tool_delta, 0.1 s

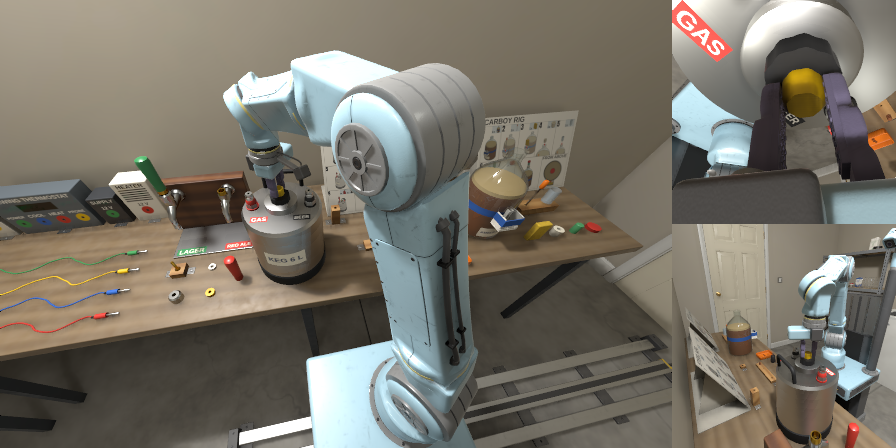R -144 354 437, 0 100 0, 32 0 95, 23. Camera 633, 0 73 68, 100 0 0

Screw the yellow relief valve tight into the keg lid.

R504502500500500551477
